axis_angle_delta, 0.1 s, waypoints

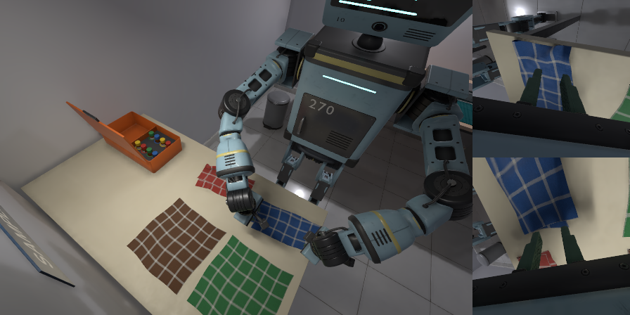R 462 -90 70, -39 14 -91, 92 -4 -40, 31. L 444 131 71, -42 -13 -90, 90 -20 -39, 30. Base. Camera 855 31 831, -58 -33 -74, -54 84 6

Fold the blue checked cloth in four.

right position: -1.0 0.5 1.1; rotation: -0.05 -0.50 -0.86 4.5; gripper: 3.4
left position: 0.4 0.1 1.2; rotation: -0.14 -0.59 -0.79 7.6; gripper: 3.4
base: 0.0 0.0 0.0
